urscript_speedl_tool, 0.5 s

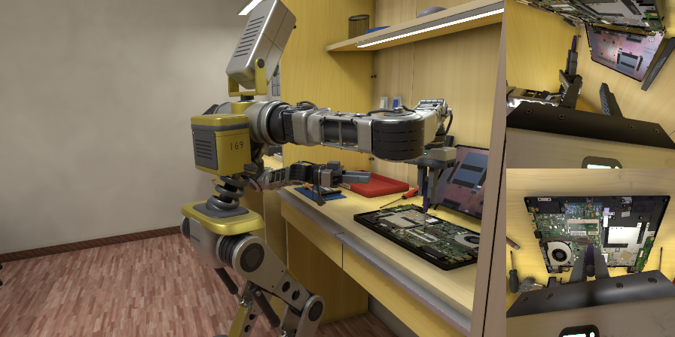R 441 273 827, 0 100 0, -52 0 85, 13. L 322 259 952, 90 0 -43, 43 0 90, 36. Base. Camera 399, -1 22 98, 100 5 0

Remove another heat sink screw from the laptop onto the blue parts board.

speedl(in_tool([0.000, -0.001, 0.000, 0.00, 0.00, -2.24]), a=5) # right
rq_move(254) # right
speedl(in_tool([0.000, 0.000, 0.000, 0.00, 0.00, 0.00]), a=5) # left
rq_move(172) # left
set_base([0.000, 0.000, 0.000])
